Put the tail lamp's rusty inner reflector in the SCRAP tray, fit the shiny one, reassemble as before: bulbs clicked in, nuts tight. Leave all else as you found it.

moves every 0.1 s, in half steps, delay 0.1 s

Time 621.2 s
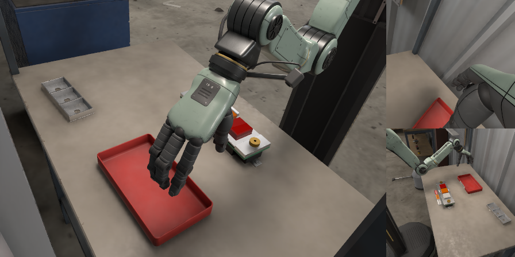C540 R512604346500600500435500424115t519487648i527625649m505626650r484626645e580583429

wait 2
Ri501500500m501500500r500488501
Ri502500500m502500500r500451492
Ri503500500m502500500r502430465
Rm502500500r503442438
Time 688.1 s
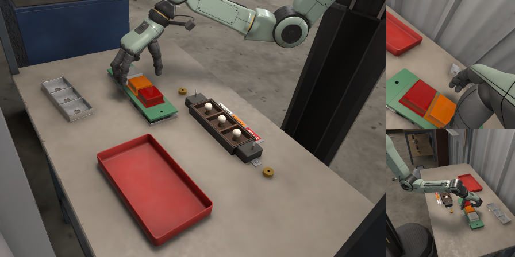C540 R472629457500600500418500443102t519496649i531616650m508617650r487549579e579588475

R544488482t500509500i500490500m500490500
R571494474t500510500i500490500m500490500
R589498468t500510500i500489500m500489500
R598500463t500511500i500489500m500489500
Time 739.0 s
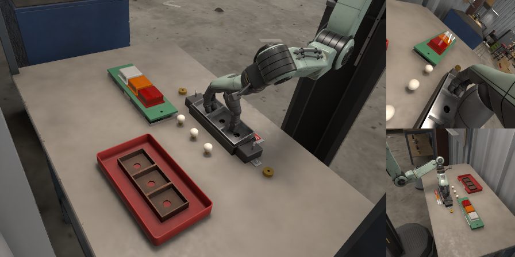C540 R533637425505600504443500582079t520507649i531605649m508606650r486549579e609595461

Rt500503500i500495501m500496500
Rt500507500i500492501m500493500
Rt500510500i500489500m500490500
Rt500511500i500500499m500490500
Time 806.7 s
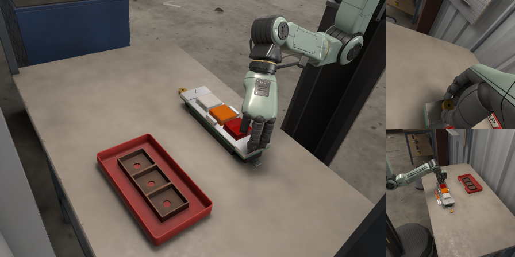C540 R552631398501600500477500403018t519538648i531576649m508575649r486552568e624597476

R502500498500556502500
R502500498500556500500
R502500498500556500500
R502500498500554502500
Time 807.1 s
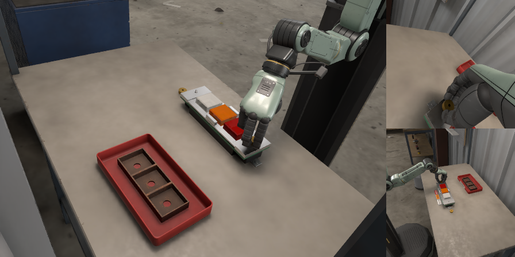C540 R553631398500600500444501417018t519538648i530575649m508575649r486552568e628596480

R502500498500542502500
R502498498500520502500
hold
R500500500500500500500
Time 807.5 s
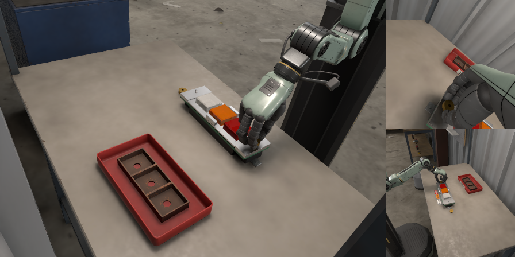C540 R553631398499600500422499438018t518538648i530575649m508576649r486552568e629596483

hold
Rt502506499i500497500m500497500
Rt500501500i500499500m500499500
Rt500499500i500501500m500501500
hold
Rt500499500i500501500m500501500
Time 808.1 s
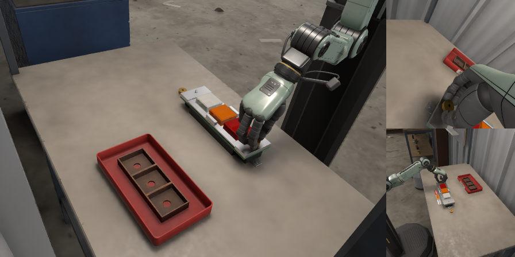C540 R553631398499600500422499437021t518536648i531577649m508577649r486552568e629596483

Ri500501500m500502500
Rt500496500i500505500m500505500
Rm500505500
Rt501496500m500503500r500499502
Rt501497500r500498506
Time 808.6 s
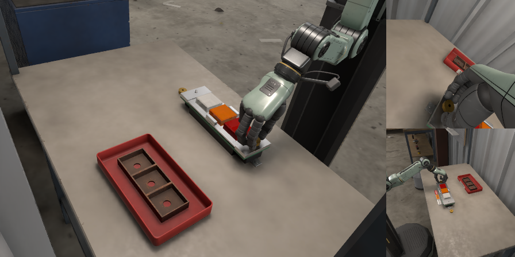C540 R553631398499600500422500437030t518532648i531582649m508582649r486552568e629596483

R498500498t501497500i500501500m500501500r500499506
R493500493r501499507
R487500489r501499506
R485502489
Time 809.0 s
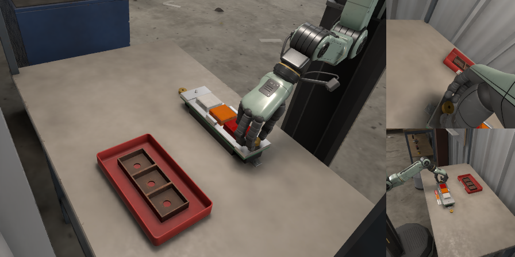C540 R552631397499600500422500437034t519529648i531582650m508583649r487549577e627596481

R489500485r500499502
R496500480t501503500
R496502474t502506500
R491500469t503509500
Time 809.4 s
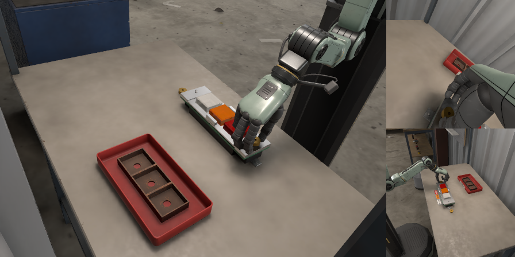C540 R551631394500600500422500437042t518522649i531583650m508583649r487549579e626596479

R482500472t502512499
R476500482t500514498
R470498495t497512498
R471498507t495508498
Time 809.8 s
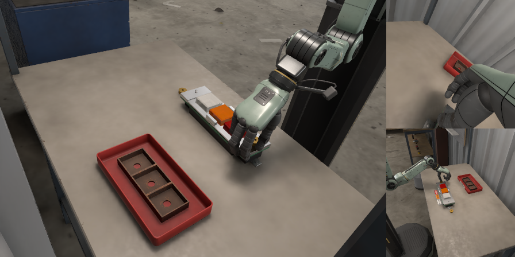C540 R547632389500600500422500438033t524531649i531583650m508583649r487548579e622597475

R476500518t494503499
R486502523t495499500
R498500524t498495501
R506500525t499492502
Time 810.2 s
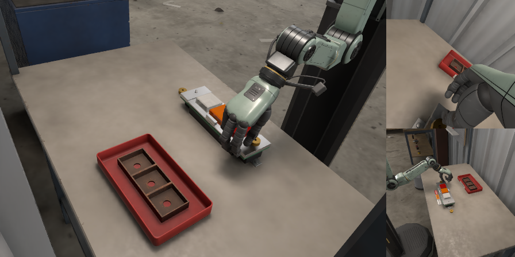C540 R543631393499600500422500438026t519538647i531583650m508583649r487548579e622597475

R516502524t500490502
R525502516t501489502
R531504507500500498500t502486502
R533504495t505486502
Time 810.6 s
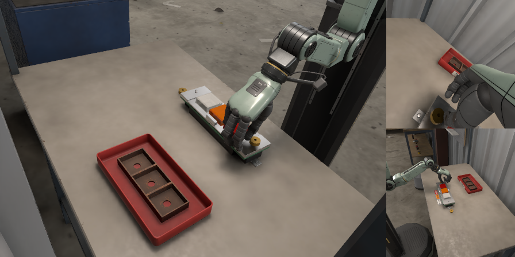C540 R546631397500600500422500437030t512533647i531583650m508583649r487548579e625596478

R530502483t509488502
R518500474t510496501
R507500470t508502501
R495500471t505505500
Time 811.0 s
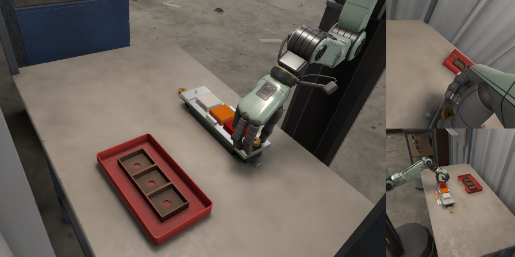C540 R550632392500600500422500437044t522520649i531583650m508583649r487548579e625596478

R486498479t502507500
R477500488t499507499
R474500496t497507499
R473500506t495508499
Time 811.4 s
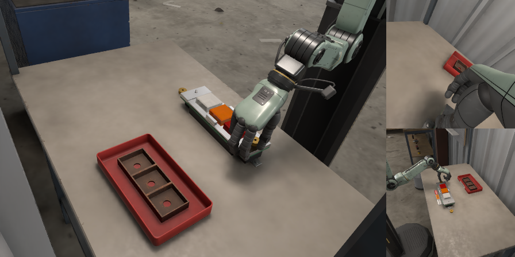C540 R547632389500600500422500438038t527525649i531583650m508583649r487548579e621597474

R476500516t493507499
R483500527t491503500
R495502530t490499500
R505502529t492495500
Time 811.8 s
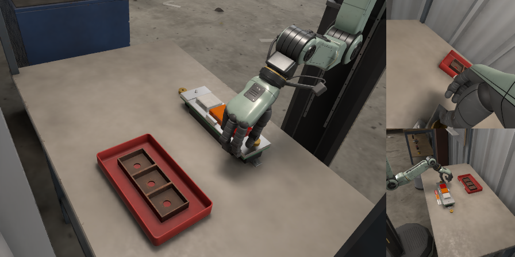C540 R543631392500600500422500438027t522537648i531583650m508583649r487548579e621597474

R516502524t494492501
R524504518t497490501
R529504509t500488502
R530504497t503488502
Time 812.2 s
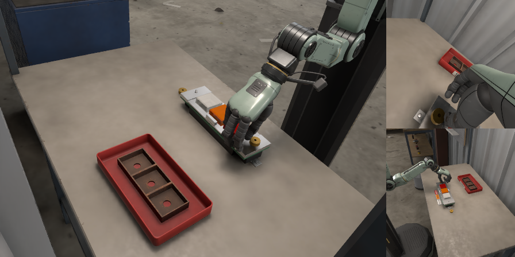C540 R546632396500600500422500438031t511532647i531583650m508583649r487548579e625596478

R528502484t507491502
R520500476t510496501
R509500471t511502501
R495500471t509506500
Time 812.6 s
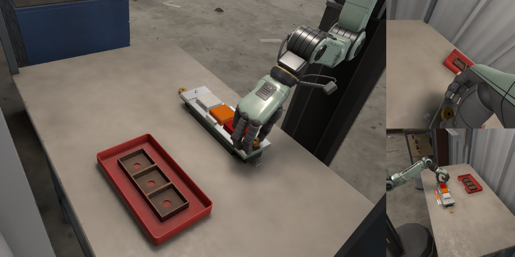C540 R550632393500600500422500437045t516519649i531583650m508583649r487548579e625596479

R484500476t506509500
R477500484t502511499
R472498493t499511499
R473500506t496510498
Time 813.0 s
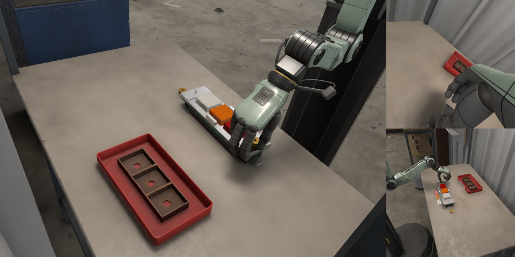C540 R547632389500600500422500438038t526525650i531583650m508583649r487548579e622597475

R476500516t494507499
R484500525t493503499
R495500530t493499500
R507502529t494495500
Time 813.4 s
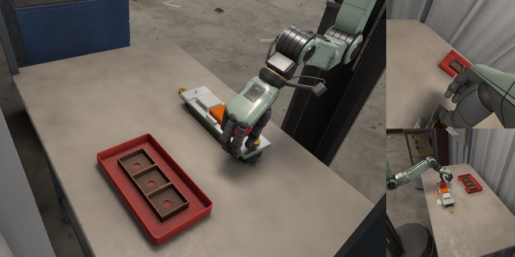C540 R543632392500600500422500438027t523537647i531583650m508583649r487548579e621597474

R516502524t495492501
R524504518t497490502
R529504509t499487502
R532504497t503485503
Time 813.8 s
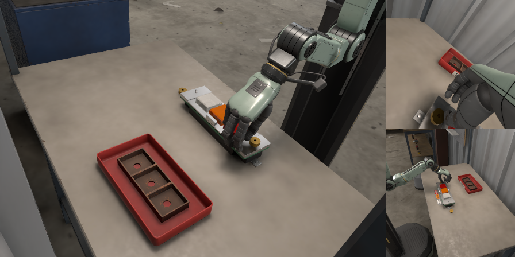C540 R546631396500600500422500438027t512537647i531583650m508583649r487548579e625596478

R529504491t507486503
Rt511492502
Rt510499501
Rt508503500
